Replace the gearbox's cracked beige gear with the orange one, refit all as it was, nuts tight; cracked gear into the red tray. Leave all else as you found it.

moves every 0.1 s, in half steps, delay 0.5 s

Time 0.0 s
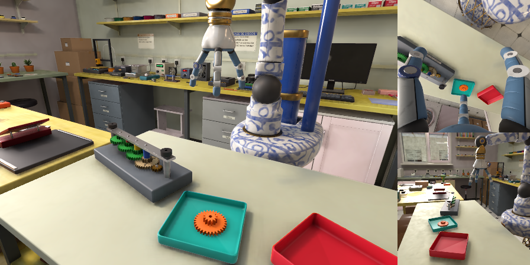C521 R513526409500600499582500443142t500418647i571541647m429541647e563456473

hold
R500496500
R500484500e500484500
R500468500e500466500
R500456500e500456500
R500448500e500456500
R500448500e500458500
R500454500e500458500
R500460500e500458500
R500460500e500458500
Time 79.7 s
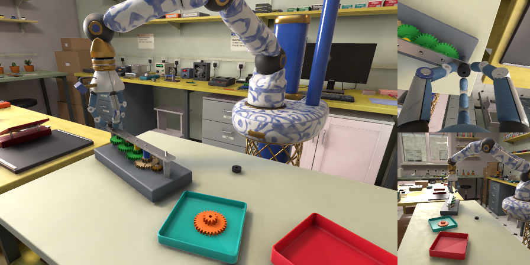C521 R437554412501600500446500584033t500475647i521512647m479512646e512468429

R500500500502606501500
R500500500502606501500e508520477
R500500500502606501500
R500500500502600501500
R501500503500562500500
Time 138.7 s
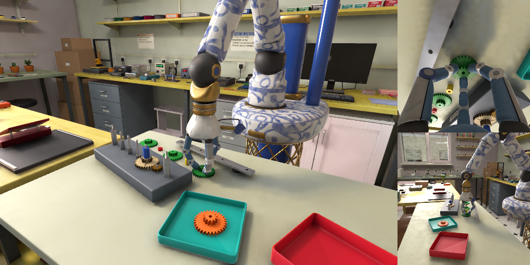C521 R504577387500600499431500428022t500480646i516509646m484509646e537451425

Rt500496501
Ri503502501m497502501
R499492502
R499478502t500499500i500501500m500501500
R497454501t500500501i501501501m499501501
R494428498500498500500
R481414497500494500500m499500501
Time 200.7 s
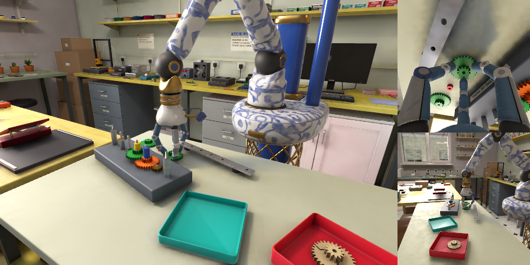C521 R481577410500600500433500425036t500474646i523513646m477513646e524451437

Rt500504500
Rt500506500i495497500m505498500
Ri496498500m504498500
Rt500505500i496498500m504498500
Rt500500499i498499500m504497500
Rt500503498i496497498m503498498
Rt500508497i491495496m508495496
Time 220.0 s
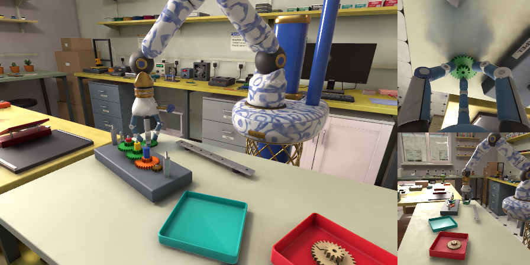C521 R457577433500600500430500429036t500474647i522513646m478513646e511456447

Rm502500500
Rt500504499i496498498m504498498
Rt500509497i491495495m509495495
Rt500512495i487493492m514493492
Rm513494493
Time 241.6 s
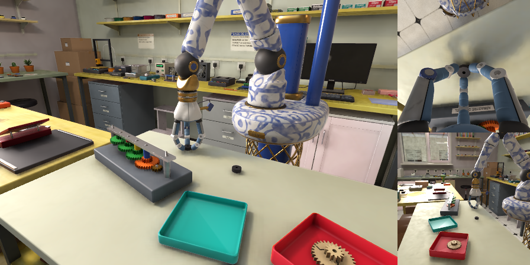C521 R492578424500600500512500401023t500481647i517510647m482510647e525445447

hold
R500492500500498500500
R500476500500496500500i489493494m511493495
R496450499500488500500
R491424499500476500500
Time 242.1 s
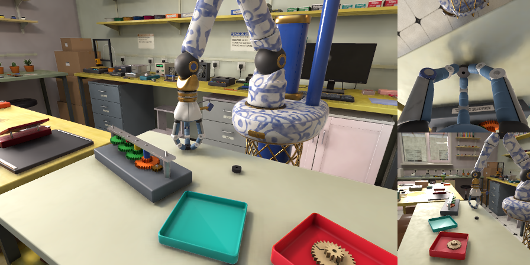C521 R492578424500600500512500401020t500481646i516509645m484509645e525445447

R482410495500468500500
R467412493501464498500
R448420488501462498500
R430436486500462500500
R415456483500462500500
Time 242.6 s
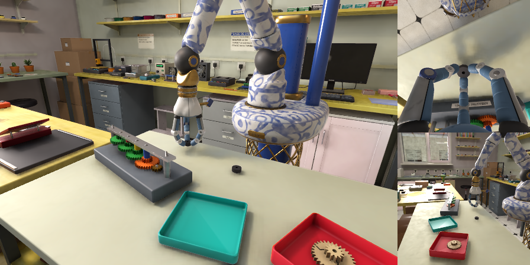C521 R491572424500600500516500401021t500482646i516509646m484509646e529442450

R406474480500462500500
R403490477500464500500
R403498480500464500500
R403502480499464502500
R402502479499462502500
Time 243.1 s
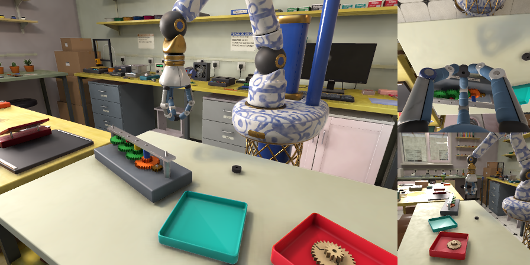C521 R480550421500600500547500412021t500482646i516509646m484509646e534438457

R406506480499464502500i490492494m511492494
R417510482499468502500
R439512487499478502500
R471514493499490502500
R494510498
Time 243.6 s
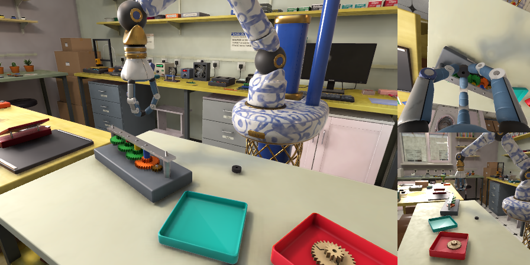C521 R455547416501600500575500434021t500482646i516509646m484509646e517448454

R501504498
R500500500499500502500
hold
hold
R501500498
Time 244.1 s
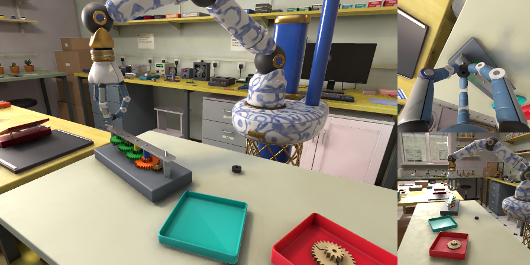C521 R436549412501600500588499453021t500481646i516509646m484509646e503462451

hold
hold
hold
R499504502
R501510503
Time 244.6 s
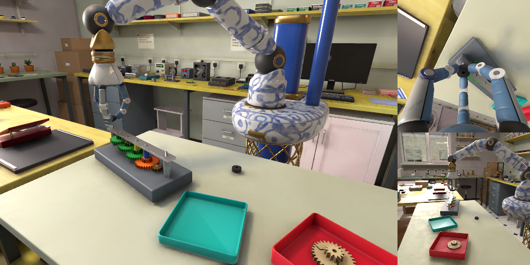C521 R436549412500600500589500454021t500481646i516509646m484509646e503462451

R501514503
R502512501i491492494m510492494
R500510500
R500508500
hold
hold
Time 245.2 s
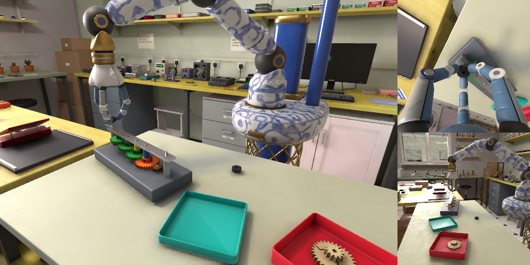C521 R436551412500600500589500453021t500481646i516509646m484509646e503462451

hold
R500504500
R500508500
R500506500
hold
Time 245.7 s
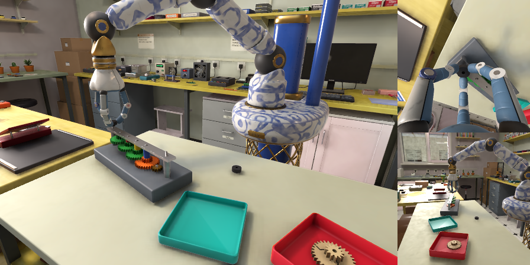C521 R436553412500600500589500453021t500481646i516508645m484508646e503463451

hold
R500502500501544498500i491492496
R500502500501588498500e510500473
R500502500502604501500
R500502500502608501500i491493495m509492495
R500502500500608500500
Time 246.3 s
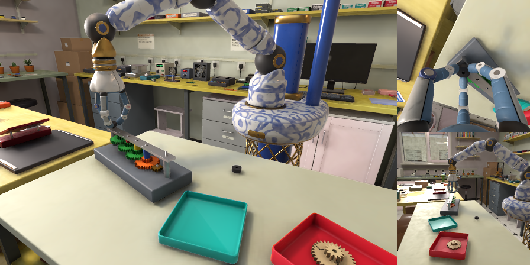C521 R436554412500600500589500453021t500481646i516508645m484509646e502463450

R502502501500608500500
R502502501500608500500
R502502501500608500500
R502502501501608498500
R502502501501608498500
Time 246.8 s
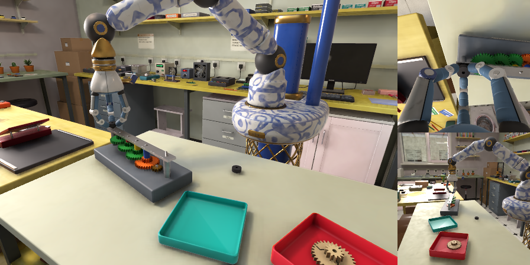C521 R436554412500600500527500404021t500481646i517508646m484509645e505463445

R503502499500606500500
R503502499502606501500
R503502499502608501500
R501502498500608500500
R501502498500606500500
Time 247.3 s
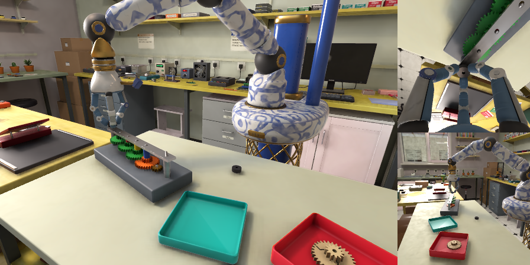C521 R436554412500600500433500425021t500482646i516508646m484509646e507464440

R501502498500606500500
R501502498502608501500
R501502498502608501500
R501502498500606500500
R501502498500608500500
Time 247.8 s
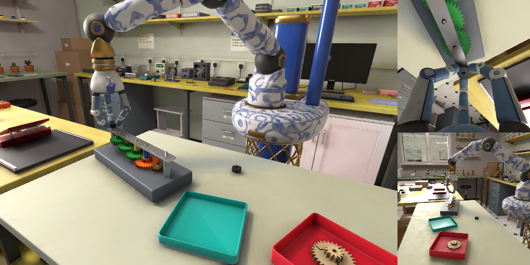C521 R436554412500600500401500515021t500482646i516508646m484509646e510465434

R501502498502608501500
R501502498502606501500e510518473
R501502498500606500500
R499502497500608500500t500509496i490494495m508491495
R498502499502606501500
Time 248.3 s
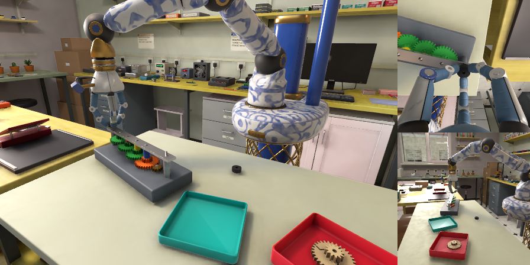C521 R436554412500600500459500591021t500482646i517508646m484509646e512468429

R498502499502606501500
R500502500502606501500
R500502500500600500500
R500502500500562500500
hold
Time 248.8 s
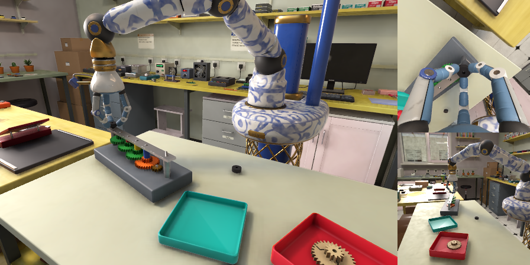C521 R437555412500600500555500584021t500482646i517508646m484509646e514472423

hold
R500502500500500500500
hold
Rt500507497i493495497m506494497
R500500500500496500500t500502499i498498499m502498499
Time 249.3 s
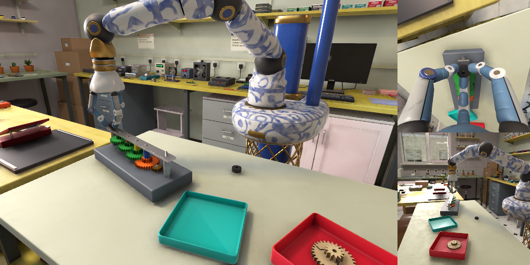C521 R437555412500600500598500522021t500482646i517509646m484509646e515475419

R500500500500492500500t500499500i501500500m499500500
R500500500500478500500t500499500i501501500m499501500
R498498499500460500500t500498500i502501500m498501500
R500498500500430500500t500498500i502501500m498501500
R500498500500404500500
R500498500500392500500e496488514
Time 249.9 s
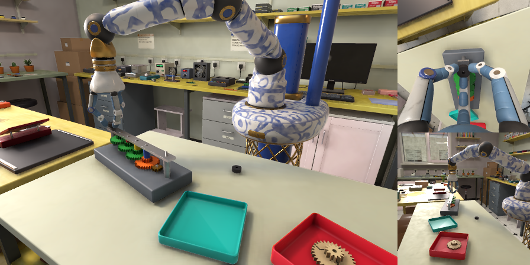C521 R437554412500600500597500523022t500481646i517509646m483509646e516475419

R500500500498388499500t500498500i501501500m498501500
R500500500498388499500m498502500
R499498502500390500500i501501500
R500498500500388500500m499501501
R500500500498388499500t500499501
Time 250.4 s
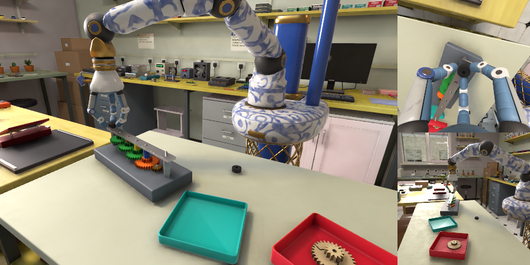C521 R437554412500600500568500574028t500478646i519511646m481510646e515472421

R502500501498388499500
R500498500500390500500
R500500500500390500500
R500500500500388500500
R499500502498388499500e492494516
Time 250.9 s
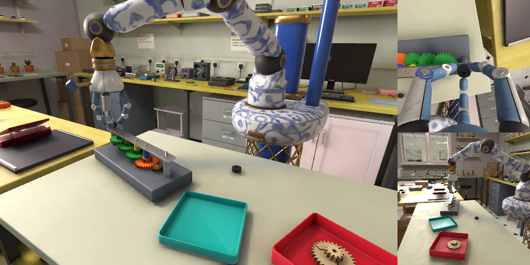C521 R436554411500600500470500595032t500476646i521512646m479512646e513469427

R500500500499388497500
R500500500501388498500
R500500500500390500500
R502498501498388499500
R500498500498388499500
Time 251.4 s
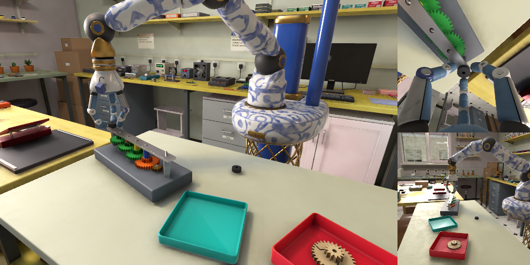C521 R436554412499600500402499522032t500475647i521512646m479512647e511466433

R500500500498390499500
R500500500500390500500
R500500500500388500500
R500500500498390499500
R500500500498390499500
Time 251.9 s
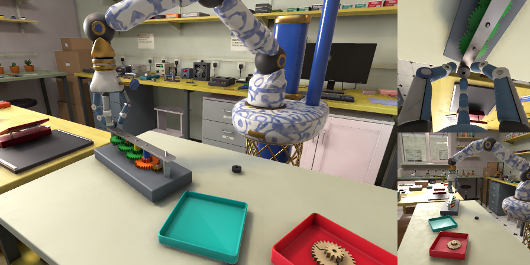C521 R436554412500600500432500426032t500475647i521512646m479512647e508464438

R500500500500388500500
R500500500500388500500
R500500500498396499500
R500498500498436499500
R500498500500478500500
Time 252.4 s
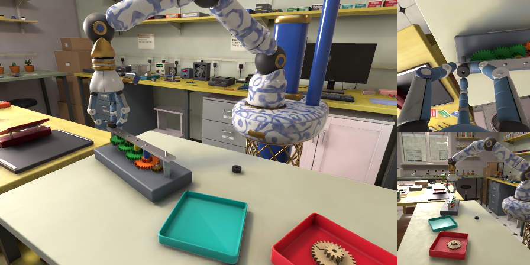C521 R436554412500600500529500404032t500475647i521512646m479512647e505463444

hold
hold
R502502501t500506500i497498501m505497500
R502502501499502502500
Rt500506500i496498501m505497500
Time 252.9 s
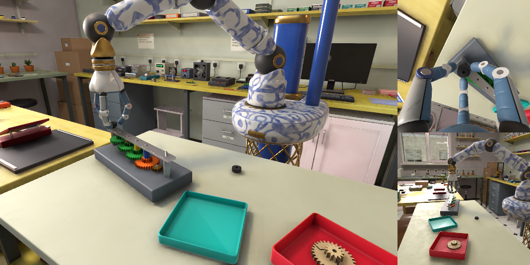C521 R436554412500600500589500455032t500475647i521512646m479512647e502464450

R500500500500502500500t500501500i495497500m505497500
R501500498500504500500i494497499m501499499
R501500498500508500500t500504498i496498498m503498498
R500500500500518500500t500509497i492496496m507496496
R500500500500534500500t500512495i489494494m512493494
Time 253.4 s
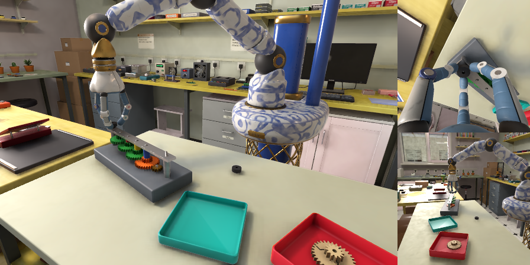C521 R436554412499600500589500455025t500480647i519510647m482510647e503464450

R500500500500564500500t500509496i490495495m509494495
R500500500500590500500
R502500501500602500500i490495495m509493495
R502500501500604500500t500510496i489494494m510492495
R501500498500604500500t500511496i488493494m512491494
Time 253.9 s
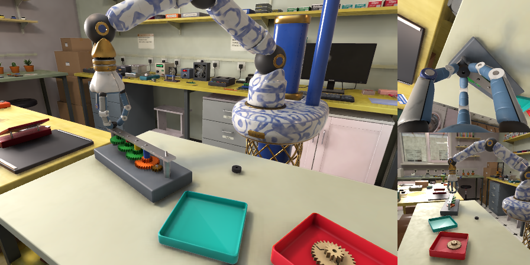C521 R436554412499600500584500445021t500481647i517509647m484510647e503463449

R500500500500604500500
R500500500500604500500t500511495
R503500499501604498500
R503500499500604500500
R502500501500604500500e513504473
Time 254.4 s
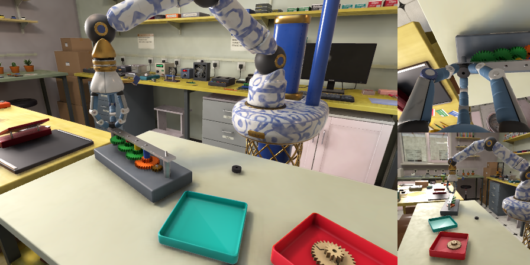C521 R436555412499600500513500401021t500482647i516509646m484509646e505463445

R503500499500604500500
R501500498500604500500
R500500500500602500500
R501500498500602500500
R501500498500604500500
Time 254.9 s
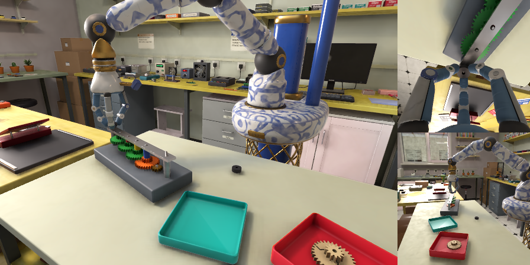C521 R436555412499600500425499433020t500482647i516510647m484510647e508464439

R501500498500604500500
R501500498500604500500
R501500498500604500500i488491493m512490493
R501500498500604500500
R501500498500604500500
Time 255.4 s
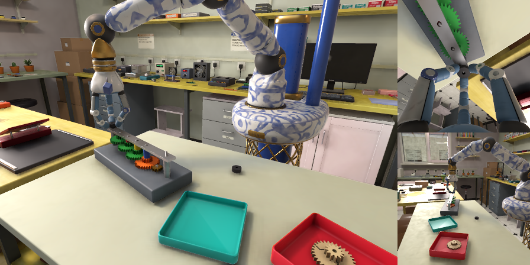C521 R436555412500600500403500524020t500482646i516510647m484510647e510465433

R501500498500604500500
R501500498500604500500
R501500498500604500500
R501500498500604500500
R501500498502604501500m511489493
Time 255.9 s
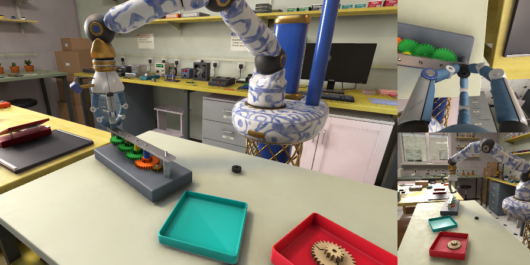C521 R436555412500600499465500594020t500482646i516510647m484510647e512468428

R501500498502604501500e508520477
R500500500500604500500
R500500500500596500500
R500498500500560500500
R500498500500522500500
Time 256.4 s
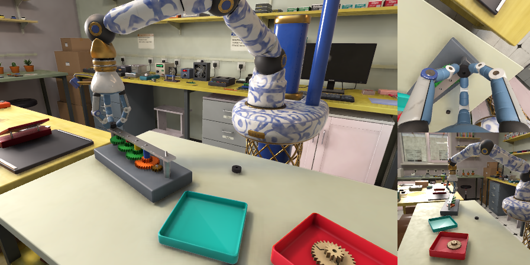C521 R437555412500600499558501582020t500482646i516509647m485510646e514471423

hold
Ri487493494m510489494
Rt500508497i490495496m508492496
R500498500500498500500t500503499i497498499m503497499
R501498498500494500500t500499500i501500500m500501500
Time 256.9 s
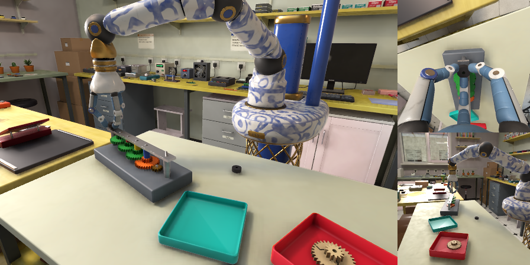C521 R437555412500600500598501520020t500482647i516509647m485509646e516475419

R501498498500480500500t500499500i501500500m499501500
R500498500500460500500t500498499i502500499m498501499
R500498500500432500500t500498499i502500499m498501499
R500500500500410500500t500496499i503501499m496502499
R500500500500398500500t500497500i503502499m496502500
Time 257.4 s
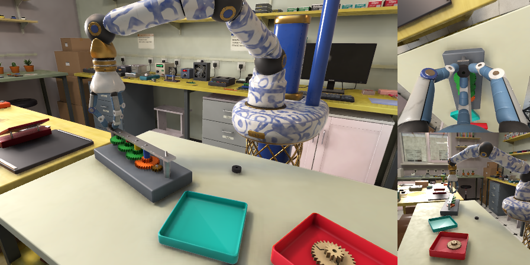C521 R437555412500600500598500520022t500481647i517510647m484509647e516475419

R499500502500396500500i502502500e494490513
R499498502500396500500
R500498500500398500500
R502500501500396500500
R502500501500396500500
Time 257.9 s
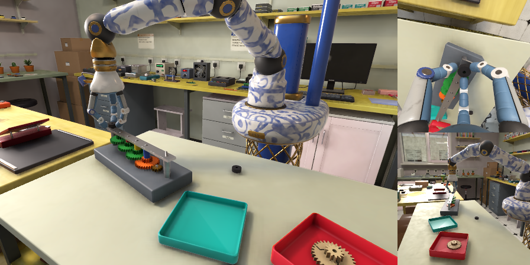C521 R437555411500600500571501570029t500477646i520511646m481511646e515473421

R500500500498396499500
R500500500498396499500
R500498500500396500500
R500498500500396500500
R500500500500398500500
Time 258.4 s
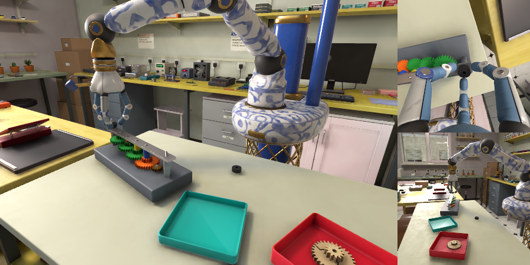C521 R437555412499600500482500598033t500476646i522512646m479512646e514469425

R500500500500396500500
R500500500500396500500
R500500500500396500500
R500500500500396500500e493496515
R500498500500396500500
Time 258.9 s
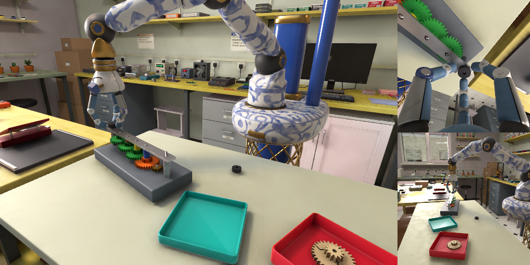C521 R437554412499600500408500540033t500476646i522512646m479512646e511466431

R500498500501396498500
R499500502501398498500
R500502500498396499500
R500500500498396499500
R502498501500396500500
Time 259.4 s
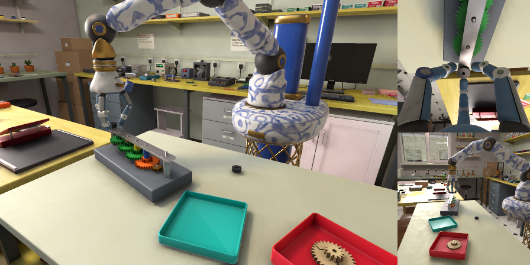C521 R437555412499600500415499447033t500476646i522512646m479512646e509464437

R502500501500398500500
R500500500500398500500
R500500500500396500500
R500500500500396500500
R500500500498404499500
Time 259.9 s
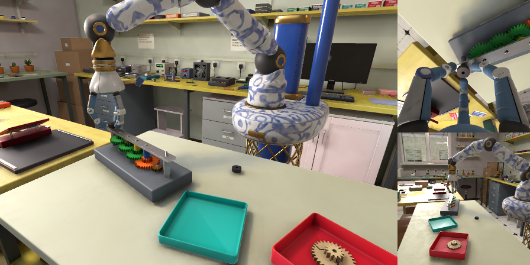C521 R436555412500600500496500400033t500476646i522512646m479512646e506464442

R500498500498440499500
R500498500500478500500
hold
hold
R500502500t500502500i498499500m501499500
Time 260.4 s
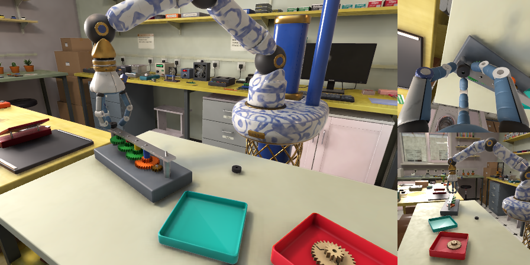C521 R436555412500600500580500440033t500476646i522512646m479512646e503463448

R500502500500502500500t500505500i496498500m503498500
R500502500500504500500
Rt500505500i496498500m503498500
R502500501500504500500t500499500i496498500m503498500
R502500501500506500500t500499500i500499500m503498501
R500500500500518500500i501500500m503498501
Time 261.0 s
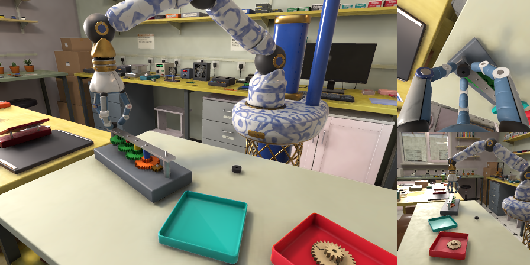C521 R436555412500600500590500456032t500476646i521512646m479512646e502464450

R500500500500536500500t500501500i499499500m501500500
R500500500500564500500t500505498i493497497m504498497
R500500500500590500500t500506497i491495496m506496496
R500498500500602500500t500505498i494497497m505495497
R500498500500604500500t500506498i494496497m506495497
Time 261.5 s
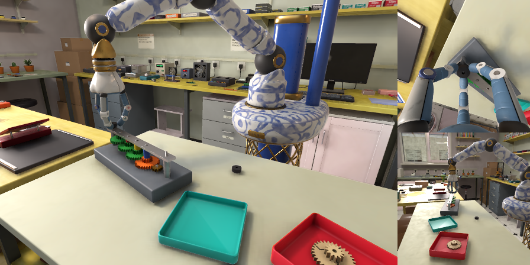C521 R436555412500600500588500452024t500479647i517510647m483509646e503464450

R500498500500604500500t500507498i493496497m507494497
R502498501500604500500t500508497i491495496m508493496
R502498501501604498500t500508496i490494495m509492494
R502498501501604498500t500509496i490493495m511491494e511504472
R502498501502604501500
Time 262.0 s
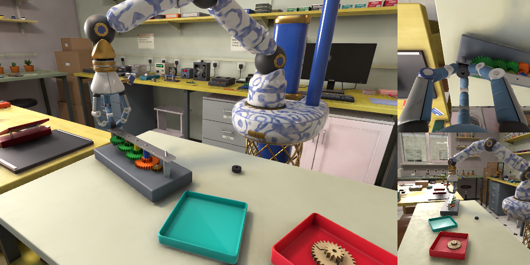C521 R436555412500600499541500409021t500480646i515509646m485510646e504463446

R502498501502604501500
R502498501500604500500
R502498501500604500500
R503498499500604500500
R503498499500606500500
